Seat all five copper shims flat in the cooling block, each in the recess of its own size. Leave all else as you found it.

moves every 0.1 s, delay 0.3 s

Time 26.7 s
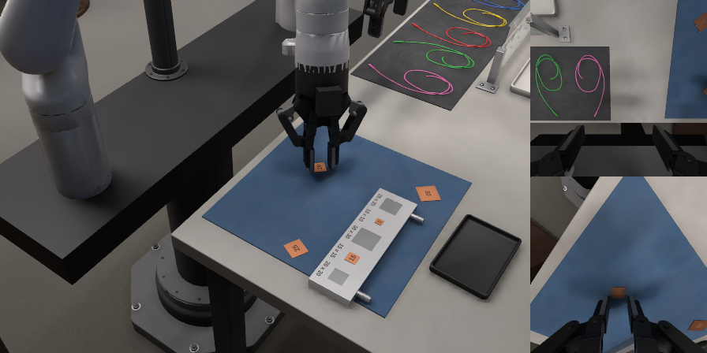C543 R525645413503597475599500514025e479502430 L555617467500600500442500419085e540494531

R500501501500501500492
hold
hold
hold
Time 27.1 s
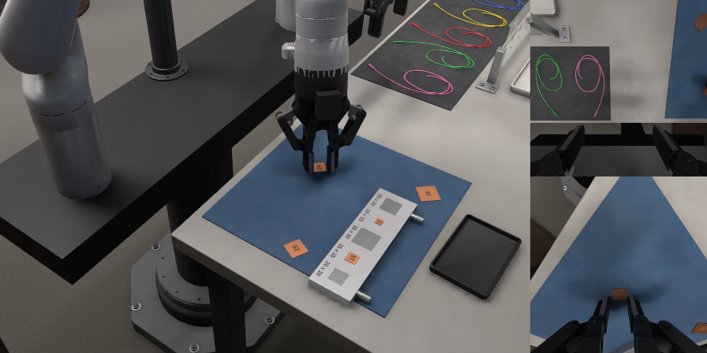C543 R525646413503597475599500513025e479502430 L555617467500600500442500419085e540494531

hold
hold
hold
hold
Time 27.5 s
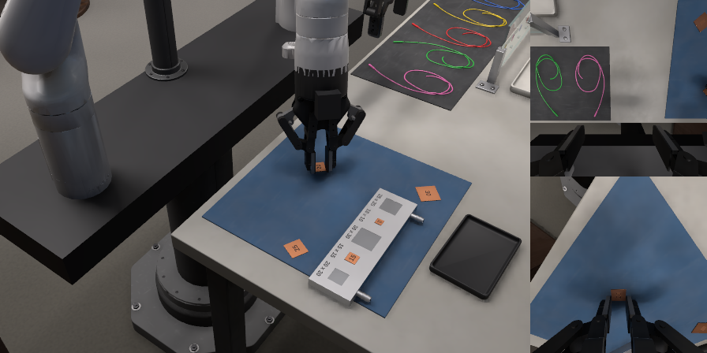C543 R525646413503597475599500513019e479502430 L555617467500600500442500419085e540494531

R500489490500506500500
R500477478500513500500
R501477464500516500500
R501486457500516500500
R501492452500516500500e502501478
R501494453500515500500
